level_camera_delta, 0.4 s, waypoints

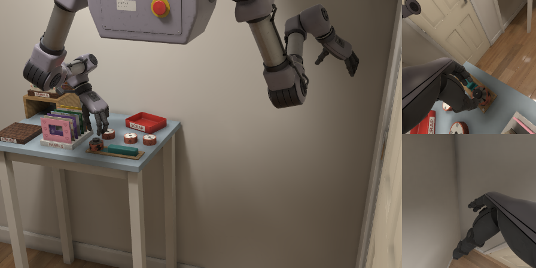R 464 475 1684, -1 87 48, 98 10 -17, 96, tips 15 -12 123, 26 105 124, 5 106 125, -16 106 122, -40 102 103. L -385 733 1706, 1 100 1, -79 0 61, 41, tips 15 -20 124, 23 -76 125, 5 -76 125, -11 -40 66, -27 -38 60. Base. Camera 816, 0 40 92, 100 -1 0

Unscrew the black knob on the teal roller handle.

R500500500500500500500 L501533499499563501481t502484497i499509499m500509498r500500498l500500498 B500500500
